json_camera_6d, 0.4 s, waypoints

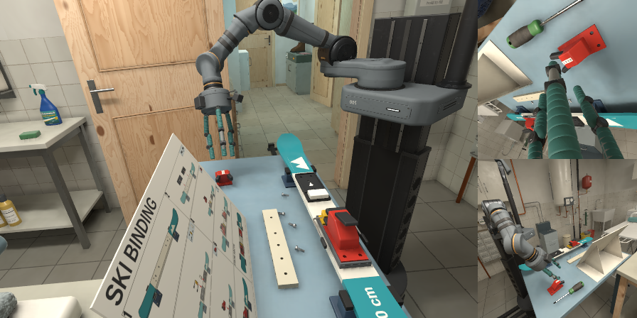R -52 -19 856, 14 99 -6, -16 8 98, 60. Base. Camera 471, -7 -89 -45
{"arm": {"position": [-0.052, -0.019, 0.856], "rotation": [-0.977, 0.134, -0.166, -0.156, 0.081, 0.984], "gripper": 0.060}, "base": [0.000, 0.000, 0.000]}

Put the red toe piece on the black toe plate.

{"arm": {"position": [-0.054, 0.044, 0.901], "rotation": [-0.988, 0.121, -0.095, -0.086, 0.071, 0.994], "gripper": 0.060}, "base": [0.000, 0.000, 0.000]}
